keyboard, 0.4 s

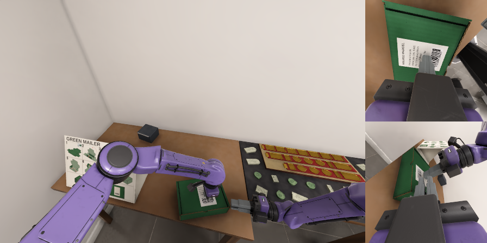R 220 636 219, -96 15 22, -6 -93 37, 8. L 115 668 278, -1 100 3, 13 3 -99, 0. Base. Camera 765, 0 63 78, 100 0 0

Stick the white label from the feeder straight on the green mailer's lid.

R> s1 L> d1 f8 s2
